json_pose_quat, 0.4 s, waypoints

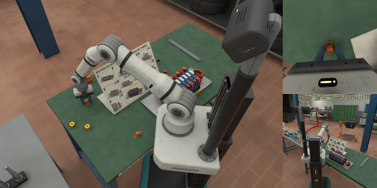R 626 -200 17, 0 0 -100, -89 -46 0, 36. Base. Camera 167 630 1117, 8 -64 -76, -99 -11 -1
{"arm": {"position": [0.626, -0.200, 0.017], "rotation": [0.002, -0.853, 0.521, 0.000], "gripper": 0.036}, "base": [0.000, 0.000, 0.000]}

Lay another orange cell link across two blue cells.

{"arm": {"position": [0.626, -0.200, 0.016], "gripper": 0.010}}
